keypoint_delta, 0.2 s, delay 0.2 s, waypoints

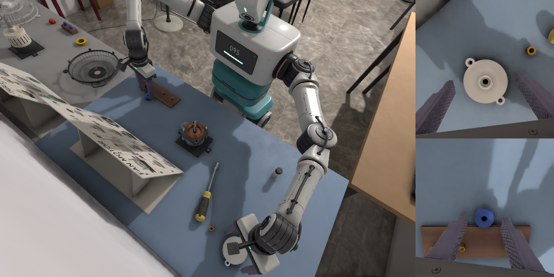R -221 724 674, 0 100 0, -71 0 70, 56. L 145 721 40, -16 99 -7, -40 0 91, 102. Base. Camera 1715, 7 85 52, 100 -8 0

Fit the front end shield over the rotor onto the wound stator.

R500500500 L500510500500500495496500504 B500500500
